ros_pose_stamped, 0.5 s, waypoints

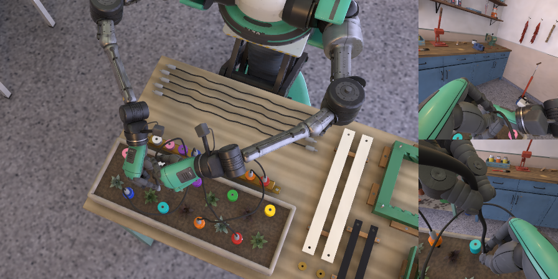R 674 -89 162, 13 52 -85, 99 -16 5, 0, tips 16 38 125, 17 53 126, 7 44 65, -10 41 59, -22 41 53. L 644 -73 304, -23 -74 -63, -91 39 -14, 0, tips 18 -40 124, 21 -51 126, 6 -45 63, -10 -43 56, -22 -42 51. Base. Camera 903 270 1413, -31 -20 -93, -40 92 -7
right_pose: {position: {x: 0.6740, y: -0.0894, z: 0.1622}, orientation: {x: -0.728, y: -0.627, z: -0.226, w: 0.161}}
right_gripper: {position: 0.0000}
right_thumb: {thumb_x: 0.0155, thumb_y: 0.0377, thumb_z: 0.1251}
right_index: {index_x: 0.0170, index_y: 0.0529, index_z: 0.1261}
right_middle: {middle_x: 0.0067, middle_y: 0.0441, middle_z: 0.0655}
right_ring: {ring_x: -0.0096, ring_y: 0.0407, ring_z: 0.0590}
right_little: {little_x: -0.0217, little_y: 0.0409, little_z: 0.0531}
left_pose: {position: {x: 0.6442, y: -0.0728, z: 0.3042}, orientation: {x: 0.470, y: -0.770, z: 0.286, w: 0.324}}
left_gripper: {position: 0.0000}
left_thumb: {thumb_x: 0.0175, thumb_y: -0.0404, thumb_z: 0.1245}
left_index: {index_x: 0.0208, index_y: -0.0510, index_z: 0.1259}
left_middle: {middle_x: 0.0065, middle_y: -0.0450, middle_z: 0.0626}
left_ring: {ring_x: -0.0104, ring_y: -0.0425, ring_z: 0.0561}
left_little: {little_x: -0.0219, little_y: -0.0417, little_z: 0.0512}
base: {forward: 0.0000, left: 0.0000, turn_left: 0.000}

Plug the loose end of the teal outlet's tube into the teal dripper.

right_pose: {position: {x: 0.6740, y: -0.0893, z: 0.1620}, orientation: {x: -0.728, y: -0.627, z: -0.226, w: 0.161}}
right_thumb: {thumb_x: 0.0160, thumb_y: 0.0470, thumb_z: 0.1222}
right_index: {index_x: 0.0181, index_y: 0.0420, index_z: 0.1221}
right_middle: {middle_x: 0.0067, middle_y: 0.0441, middle_z: 0.0660}
right_ring: {ring_x: -0.0106, ring_y: 0.0414, ring_z: 0.0595}
right_little: {little_x: -0.0207, little_y: 0.0409, little_z: 0.0540}
left_pose: {position: {x: 0.6442, y: -0.0727, z: 0.3044}, orientation: {x: 0.470, y: -0.770, z: 0.286, w: 0.324}}
left_gripper: {position: 0.0100}
left_thumb: {thumb_x: 0.0153, thumb_y: -0.0288, thumb_z: 0.1242}
left_index: {index_x: 0.0148, index_y: -0.0652, index_z: 0.1246}
left_middle: {middle_x: 0.0065, middle_y: -0.0438, middle_z: 0.0729}
left_ring: {ring_x: -0.0104, ring_y: -0.0402, ring_z: 0.0656}
left_little: {little_x: -0.0217, little_y: -0.0394, little_z: 0.0566}
base: {forward: -0.0001, left: 0.0000, turn_left: 0.000}
